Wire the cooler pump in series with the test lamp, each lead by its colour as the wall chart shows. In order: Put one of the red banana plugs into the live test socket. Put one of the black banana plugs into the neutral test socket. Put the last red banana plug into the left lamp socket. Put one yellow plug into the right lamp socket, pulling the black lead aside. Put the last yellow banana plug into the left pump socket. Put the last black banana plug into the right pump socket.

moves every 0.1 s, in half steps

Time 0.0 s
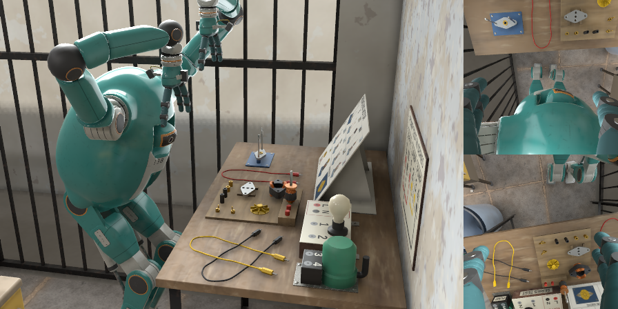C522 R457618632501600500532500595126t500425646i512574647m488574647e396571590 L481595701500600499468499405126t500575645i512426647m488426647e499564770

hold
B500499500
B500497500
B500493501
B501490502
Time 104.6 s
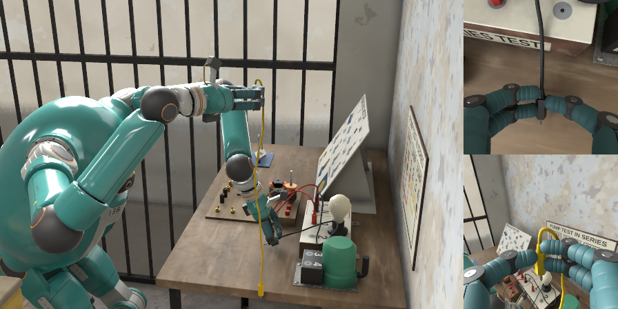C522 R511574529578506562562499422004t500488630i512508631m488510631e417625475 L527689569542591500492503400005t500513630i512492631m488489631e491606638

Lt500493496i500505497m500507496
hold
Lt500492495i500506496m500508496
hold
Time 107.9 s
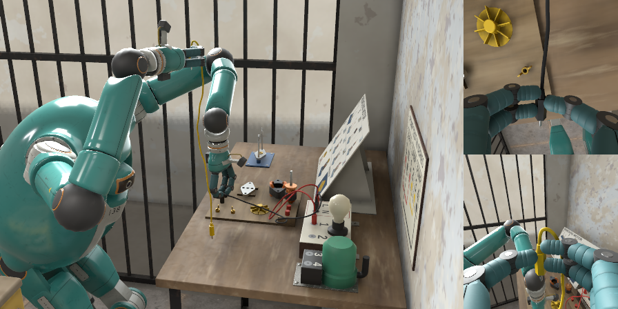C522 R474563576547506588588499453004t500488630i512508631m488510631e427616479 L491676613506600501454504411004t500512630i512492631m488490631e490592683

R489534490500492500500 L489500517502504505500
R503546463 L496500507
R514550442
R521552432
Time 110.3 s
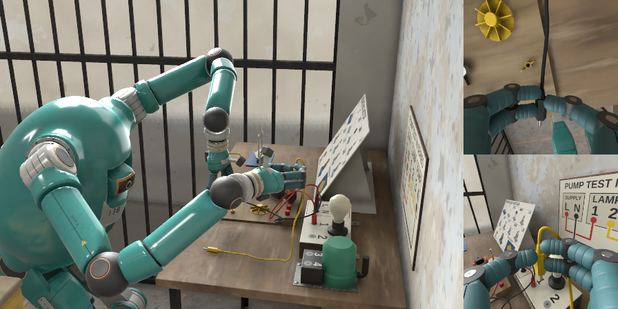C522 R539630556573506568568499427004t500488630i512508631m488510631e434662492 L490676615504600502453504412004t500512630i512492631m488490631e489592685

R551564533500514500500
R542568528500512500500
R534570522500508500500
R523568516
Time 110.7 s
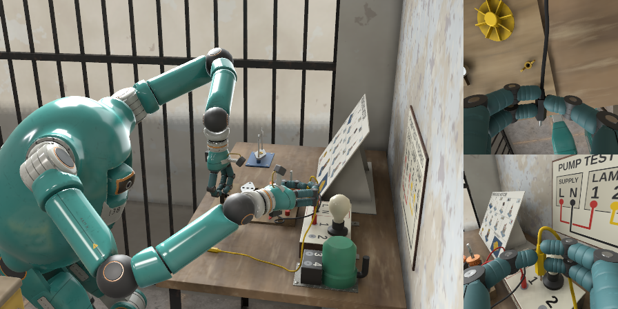C522 R548645561578506563563499422004t500488630i512508631m488510631e437668499 L490676615504600502453504412004t500512630i512492631m488490631e489592685

R516560513500502500500
R512544508
R507530504
R502514501
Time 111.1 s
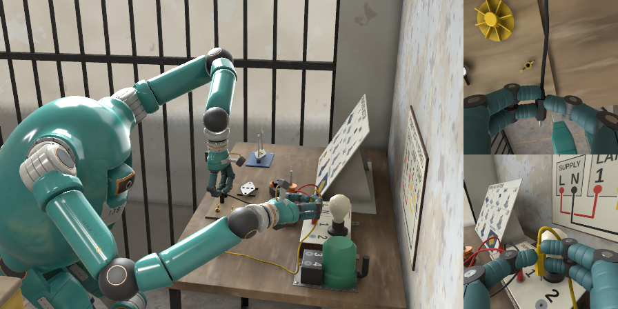C522 R550653563578506562562499422004t500488630i512508631m488510631e437673503 L490676615504600502453504412004t500512630i512492631m488490631e489592685

R500504500
hold
hold
hold
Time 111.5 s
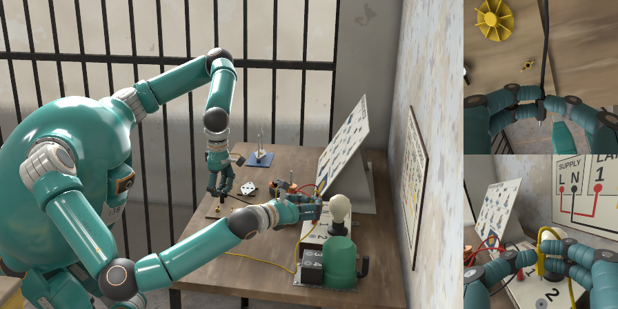C522 R550654563578506562562499422004t500488630i512508631m488510631e437673503 L490676615504600502453503412004t500512630i512492631m488490631e489592685

hold
hold
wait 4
R500508500
R502518501
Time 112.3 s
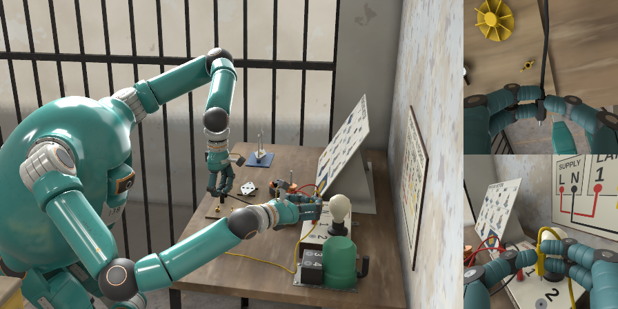C522 R550654563578506562562499422004t500488630i512508631m488510631e437673503 L490676615504600502453503412004t500512630i512492631m488490631e489592685

R503530504
R502538505
R502544505
R504544505
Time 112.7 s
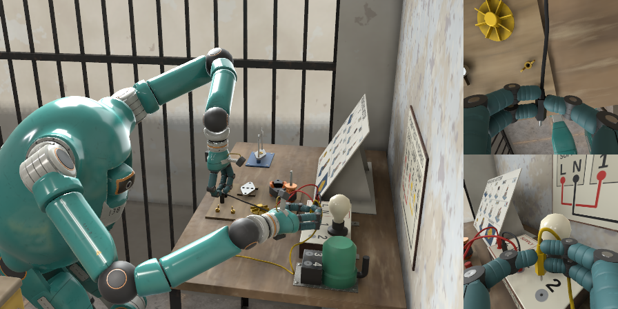C522 R551661563578506562562499422004t500488630i512508631m488510631e436677506 L490676615504600502453503412004t500512630i512492631m488490631e489592685

R503534504
R501524503
R502512501
hold
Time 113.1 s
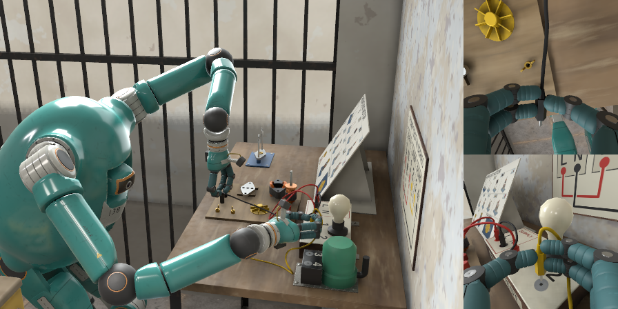C522 R552667564578506562562499422004t500488630i512508631m488510631e435679508 L490676615504600502453503412004t500512630i512492631m488490631e489592685

hold
hold
hold
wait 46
R499504502502500496500
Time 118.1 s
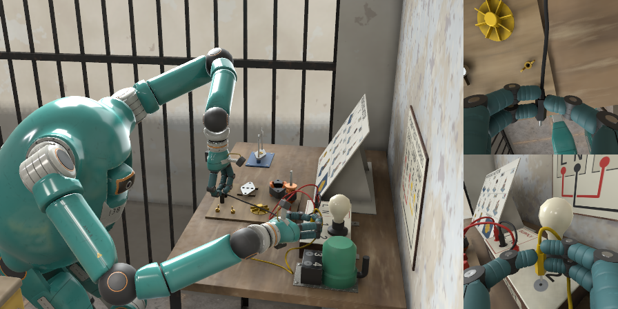C522 R552668564578506562562499422004t500488630i512508631m488510631e435679508 L490676615504600502453503412004t500512630i512492631m488490631e489592685

R501508503505500494500
R501512503507500495500
R502510501505500496500
R500514500
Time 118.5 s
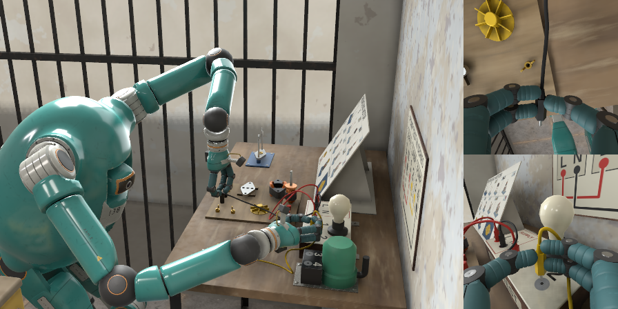C522 R552670564578501562562499422004t500488630i512508631m488510631e434683512 L490676615504600502453503412004t500512630i512492631m488490631e489592685

R500514500
R499518502
R499522502
R500528500
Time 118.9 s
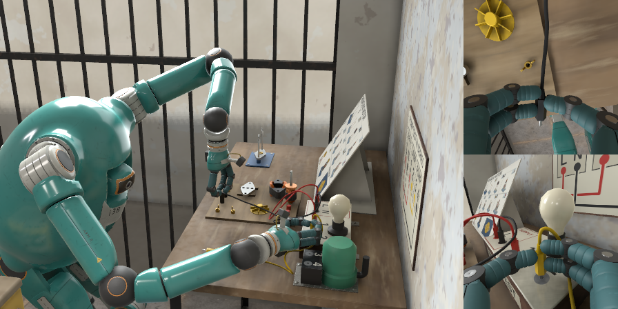C522 R552672565578500562562499422004t500488630i512508631m488510631e433685514 L490676615504600502453504412004t500512630i512492631m488490631e489592685

R500532500
R498534499
R498536499
R500530500
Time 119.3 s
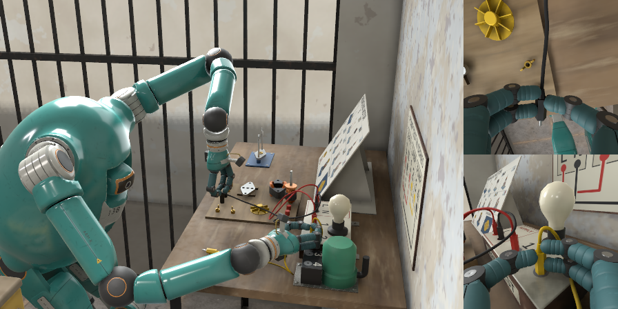C522 R552675564578499562562498422004t500488630i512508631m488510632e433686516 L490676615504600502453504412004t500512630i512492631m488490631e489592685

hold
hold
hold
hold
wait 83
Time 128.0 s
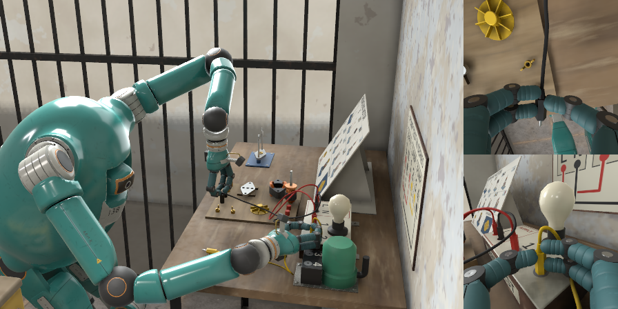C522 R552675564578499562562498422004t500488630i512508631m488510632e433686516 L490676615504600502453504412004t500512630i512492631m488490631e489592685

hold
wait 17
R500514500
R500502500
R500500500t500511492i500492494m500490494
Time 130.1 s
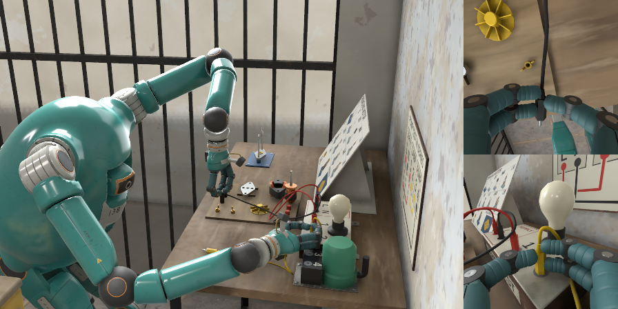C522 R552675564578500562562499422004t500488630i512508631m488510632e433686515 L490676615504600502453504412004t500512630i512492631m488490631e489593685

Rt500501497i500502497m500500497
Rt500494499i500509499m500507499
R500500500t500493500i500510500m500508499
Rt500493501m500508500
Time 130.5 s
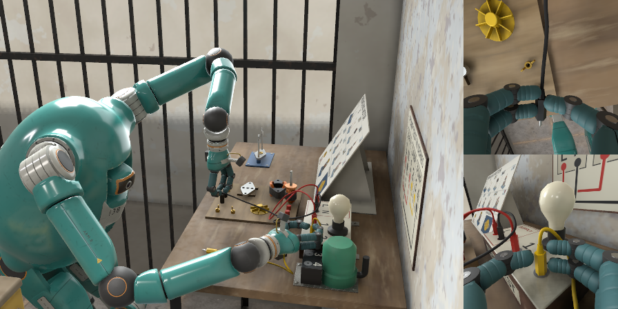C522 R552674565578500562562499422017t500483629i512516630m488516630e433686514 L490676615504600502453504412004t500512630i512492631m488490631e489592685

Rt500497500
Rt500499500i500501500m500504500
R498502499
R494500495m500501501
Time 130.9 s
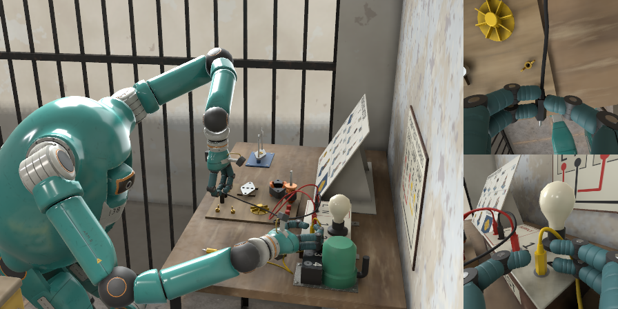C522 R552674564578500562562499422022t500481629i512518631m488521630e433686514 L490676615504600502453503412004t500512630i512492631m488490631e489592685

R488498489m500500501
R480494483m500499501
R475490478m500498500
R477488479498498504500m500498500
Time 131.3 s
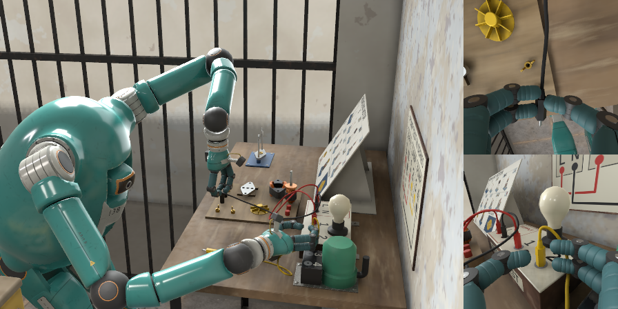C522 R547673561578501562562499422021t500481629i512518631m488519631e429686510 L490676615504600502453503412004t500512630i512492631m488490631e489592685

R480488486495496509500t500495500i500505500m500503500
R477482488490494520500t500487500i500513500m500512500
R468476488485490533500t500484506i500521510m500520510
R459478488484490541500t500482514i500518515m500518514
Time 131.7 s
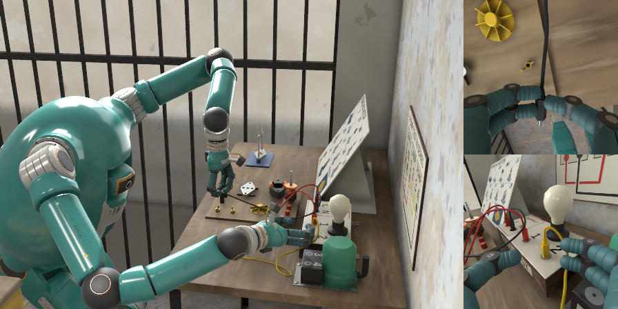C522 R541669558573520566566504425050t500467633i512534637m488534637e428676498 L490676615504600502453503412004t500512630i512492631m488490631e489592685

R456484493482494545500t500484514e509424451
R457490501482496545500t500490509i500507506m500508506
R459494506482498545500m500504503
R459500510481502546500i500503501
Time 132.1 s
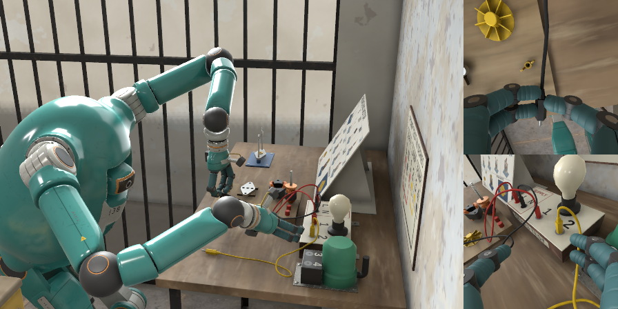C522 R531668559560551562564516425074t500453646i512544646m488545646e431660490 L490676615504600502453503412004t500512630i512492631m488490631e489592685

R460500513479504545500
R460502513480508544500
R460504513478510543500
R459504515478514543500
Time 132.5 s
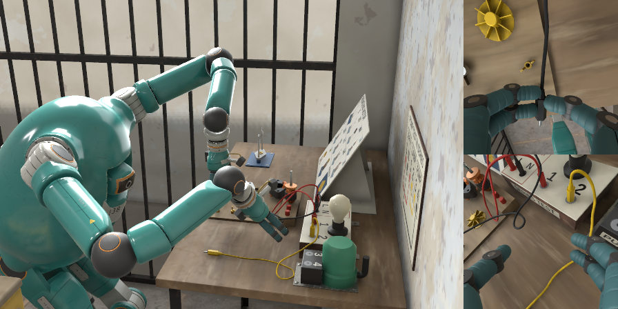C522 R522669561543576549552523418074t500454645i512545646m488545647e438649490 L490676615504600502453504412004t500512630i512492631m488490631e489592685

R458502517478518543500t500504497i500495496m500496496
R457502514476522542500t500509491i500488485m500488485
R453504512476524542500t500512486i500488485m500488485
R450504510476530539500t500511487i500490489m500490489
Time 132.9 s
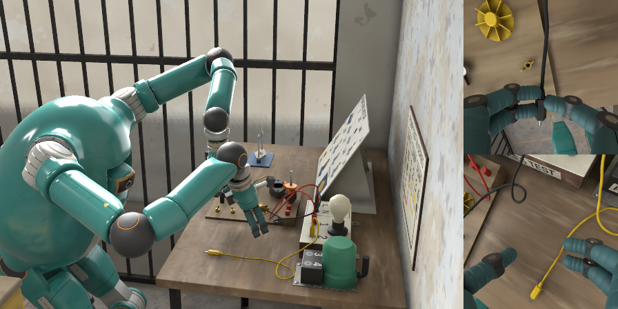C522 R512671564523593529530522407050t500465635i512532633m488532633e447641496 L490676615504600502453504412004t500512630i512492631m488490631e489592685

R448502509475534536500t500508492i500490496m500490496
R444502509476538535500t500504497i500490499m500490499
R438506507477542536500t500503500i500495500m500495500e525460522
R434514502478546534500t500504500i500497500m500496500e515448510
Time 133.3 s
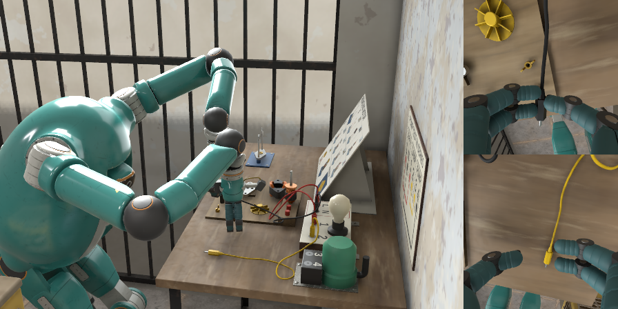C522 R498672565502600508496508400034t500472629i512523630m488523631e454634501 L490676615504600502453504412004t500512630i512492631m488490631e489592685

R432524497480548530500t500505500i500501500m500500499e507454504
R445536497485542521500t500507499i500498499m500498499e502474501
R462544499491530513500t500502500i500499500m500499500e497500496
R480538499496516507500t500502499i500497499m500497499
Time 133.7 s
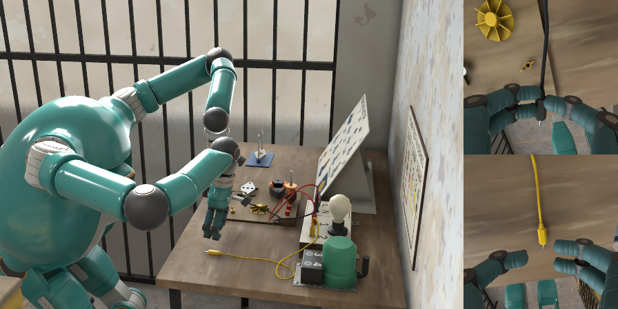C522 R488679564490599500471497404027t500478629i512522630m488521630e454628501 L490676615504600502453503412004t500512630i512492631m488490631e489592685

R491526500499506502500t500506497i500493498m500493498
R497512501t500501500i500499500m500499500
Rt500499501i500502501m500502501
Rt500497502
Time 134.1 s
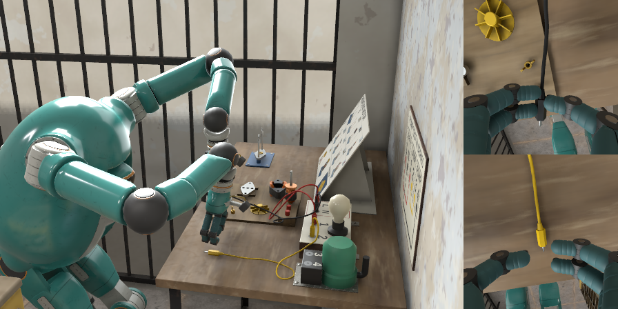C522 R487683564489599500468496405023t500479628i512519630m488519630e454630501 L490676615504600502453503412004t500512630i512492631m488490631e489592685

hold
hold
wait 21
R504514497500496500500
R507526495500492500500t500502500
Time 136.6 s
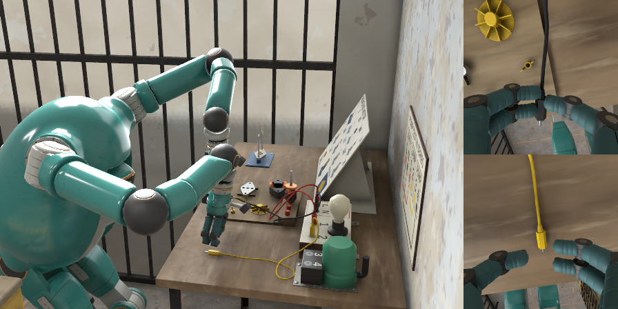C522 R488685564489599500470496405026t500478629i512521630m488521630e454631501 L490676615504600502453503412004t500512630i512492631m488490631e489592685

R508536493502490501500t500504499i500499500m500499500
R507540495502490501500t500502500i500498500m500498500
R505536498500492500500t500503499
R503528499t500505498i500496499m500496499
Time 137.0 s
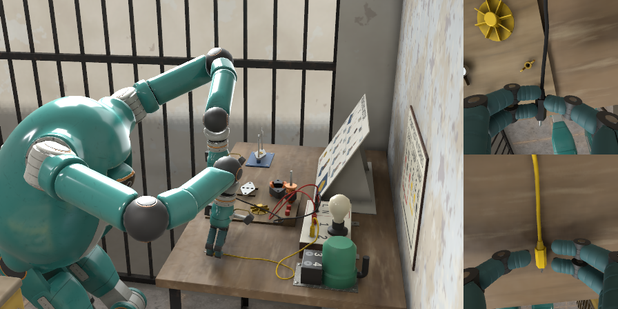C522 R489692563489599499476497403021t500481629i512519630m488519630e454635501 L490676615504600502453503412004t500512630i512492631m488490631e489592685

R500518500t500507497i500495498m500495498
R500510500t500498501i500500501m500501500
R500504500t500495502i500502501m500502501
hold
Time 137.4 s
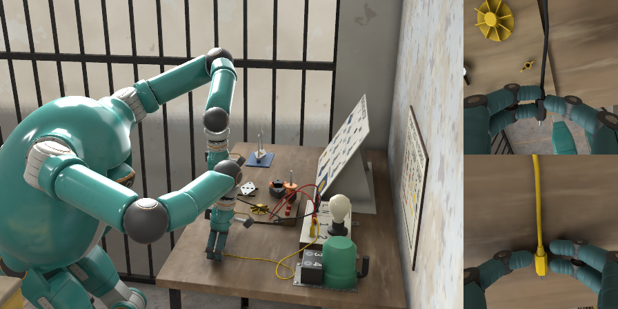C522 R489694563489599499476497403018t500482629i512518630m488518630e454636502 L490676615504600502453503412004t500512630i512492631m488490631e489592685

Rt500503501i500496500m500497501
Rt500506500
Ri500495500m500495500
Rt500504500i500495500m500495500
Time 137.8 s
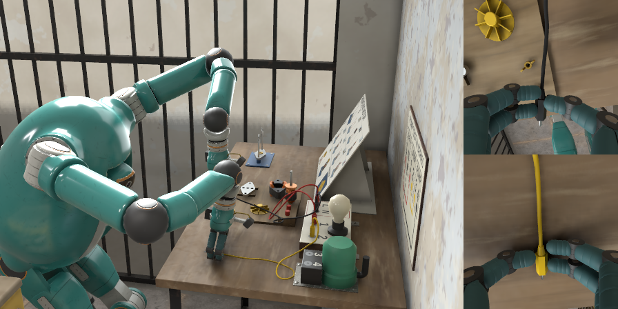C522 R489694563489599499476497403011t500486629i512514630m488514630e454636502 L490676615504600502453503412004t500512630i512492631m488490631e489592685

Ri500495500m500495500
Rt500500501i500495500m500498500
Rt500499500i500500501
Rt500502498i500499499m500498499
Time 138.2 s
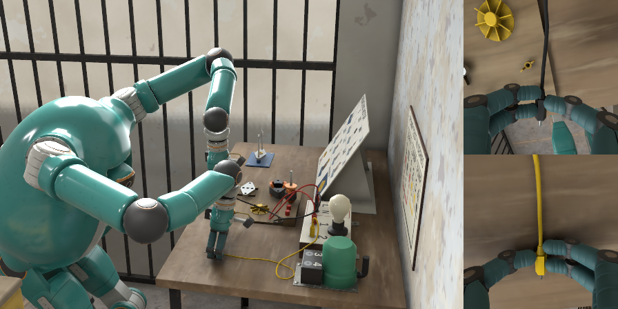C522 R489694563489599499476497403008t500486630i512511631m488512631e454636502 L490676615504600502453503412004t500512630i512492631m488490631e489592685

Rt500504497i500498498m500496498
R500496500t500503498
R500490500m500497499
R500476500
